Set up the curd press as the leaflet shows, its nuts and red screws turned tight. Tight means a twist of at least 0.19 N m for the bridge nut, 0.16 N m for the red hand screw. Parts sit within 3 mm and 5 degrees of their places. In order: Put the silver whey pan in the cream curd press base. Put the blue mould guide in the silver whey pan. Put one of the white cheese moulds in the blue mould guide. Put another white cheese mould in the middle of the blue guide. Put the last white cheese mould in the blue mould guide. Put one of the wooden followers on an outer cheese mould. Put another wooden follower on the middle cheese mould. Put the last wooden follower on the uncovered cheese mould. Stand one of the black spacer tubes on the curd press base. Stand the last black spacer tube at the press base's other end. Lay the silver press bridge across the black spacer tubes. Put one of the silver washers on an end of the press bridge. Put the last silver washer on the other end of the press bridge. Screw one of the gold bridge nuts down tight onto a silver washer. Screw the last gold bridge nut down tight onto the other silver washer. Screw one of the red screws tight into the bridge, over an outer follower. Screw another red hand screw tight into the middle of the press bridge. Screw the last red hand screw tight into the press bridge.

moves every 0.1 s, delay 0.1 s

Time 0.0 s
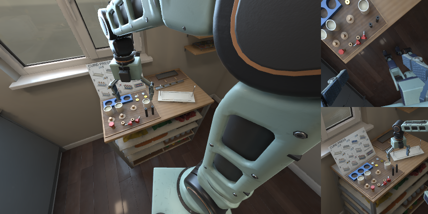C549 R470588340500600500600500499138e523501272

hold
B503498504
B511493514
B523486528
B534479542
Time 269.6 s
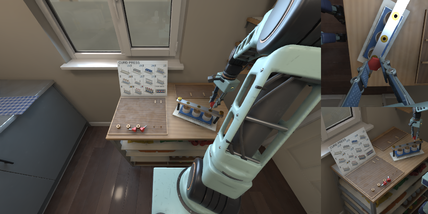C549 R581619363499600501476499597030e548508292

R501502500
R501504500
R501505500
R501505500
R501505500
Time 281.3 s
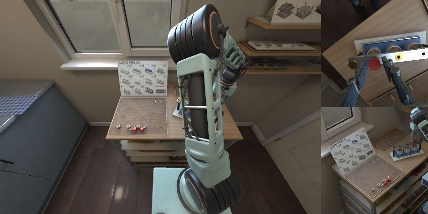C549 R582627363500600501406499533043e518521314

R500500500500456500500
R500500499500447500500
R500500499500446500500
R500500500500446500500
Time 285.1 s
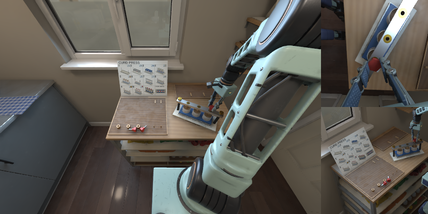C549 R582627363499600500471499596030e551510296

R501500500500546500500
R501500500500554500500
R501500499499555500500
R501500499499556500500
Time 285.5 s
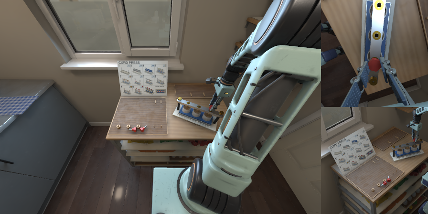C549 R582627363499600501523499597030e549510296

R500500499499554500500
R500500498499555500500
R500500498499555500500
R500500498499555500500
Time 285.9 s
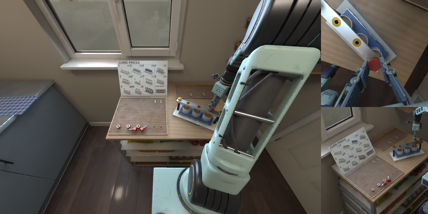C549 R582627363499600501587500549030e545510298

R500500498499554500500
R499500498499555501500
R499500498499555501500
R499500498499555501500e487504508
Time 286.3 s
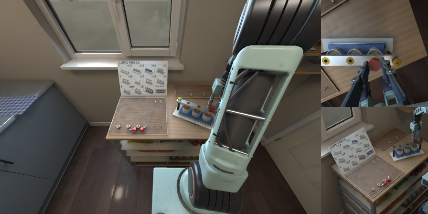C549 R583627363500600501595500469030e542511300

R498500498499555501500
R498500498499555501500
R498500498499555501500
R498500499499555501500
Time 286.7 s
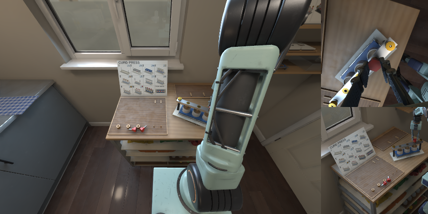C549 R583627363500600501541501409030e536512303

R498500499500555501500
R498500499500554501500
R498500499500555501500
R498500500500554501500
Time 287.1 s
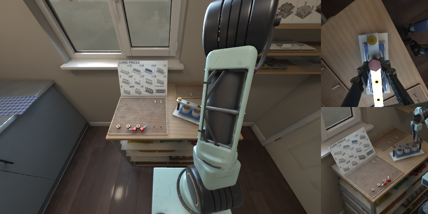C549 R583628363500600501461501408030e531514306

R498500500500554501500e482509512
R498500500500555500500
R499500501499555500500
R499500501499555500500
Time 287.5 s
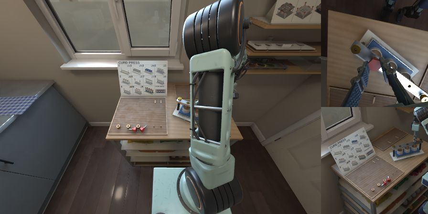C549 R583628362500600501406500466030e524517311

R499500501499550500513
R500499501499533500500
R500500500
hold
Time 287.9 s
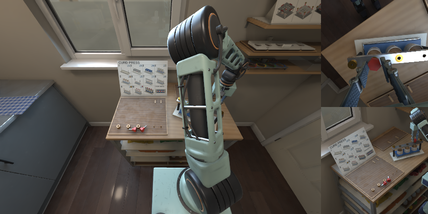C549 R583628363500600501406499533041e518522315

R500500499500496500500
R500500500500477500500
R500500500500456500500
R501500500500447500500
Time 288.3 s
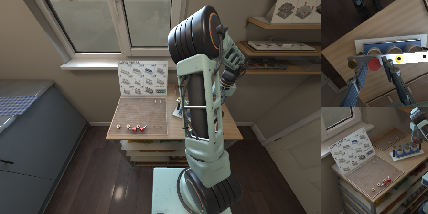C549 R582628363500600500402500521043e519521315

R500500500501446500500
R500500500501446500500
R500499500500446500500
R500500500500445500500
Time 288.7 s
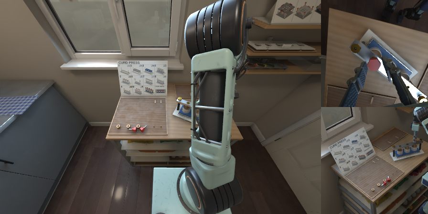C549 R582628363500600501417500444043e527516309

R500500500500446500500
R500500499500445500500
R500499500500445500500
R500500500500445501500
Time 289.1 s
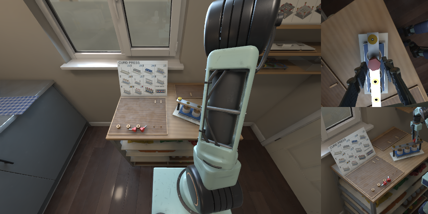C549 R583628363500600500485500401043e533513305

R500500501500446501500
R500500500501446500500
R500500500501446500500e508498494
R500500499500445500500
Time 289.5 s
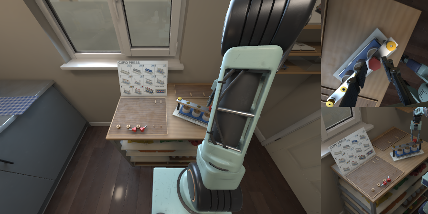C549 R582628363500600501562501422043e539511302

R500500500500445500500
R500500500500446500500
R500500500500445500500
R500500501500445500500
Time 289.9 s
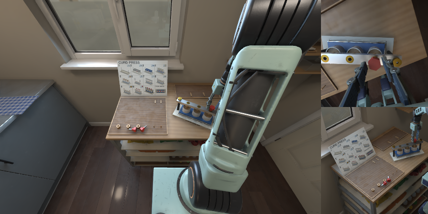C549 R582628363500600500600500493043e543511300

R500500500500445500500
R500500500501446500500
R500500500501445500500
R500500500500446500500
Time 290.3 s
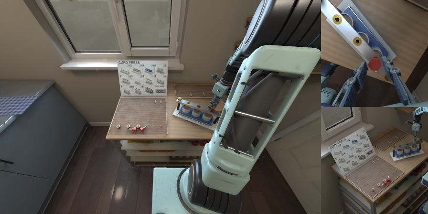C549 R583628363500600501573500568043e547510298

R500500500500445500500
R500500500500445500500
R500500500500450500500
R500500500500468500500
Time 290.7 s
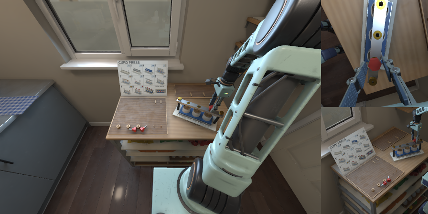C549 R582628363500600500500500600043e551510296

R500500500500488500500
hold
hold
R500500500500501500477
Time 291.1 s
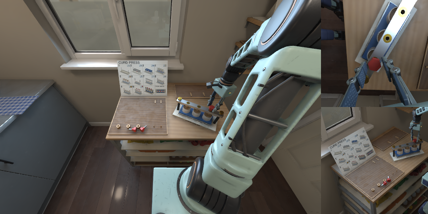C549 R583628363500600500471500596043e552510295

hold
hold
hold
hold
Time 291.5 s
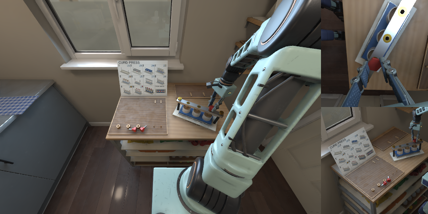C549 R582628363500600500472500596031e552510295

hold
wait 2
R500500500500522500500
R500500500500545500500
R500500500500554500500e489500505
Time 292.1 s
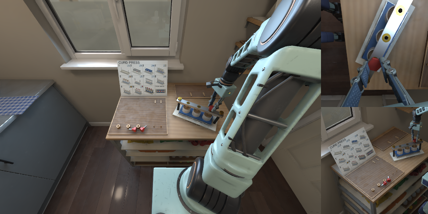C549 R582628363500600500485500599030e552510296

R500500499500554500500
R500500499500553500500
R500500499500554500500
R500500499500554500500
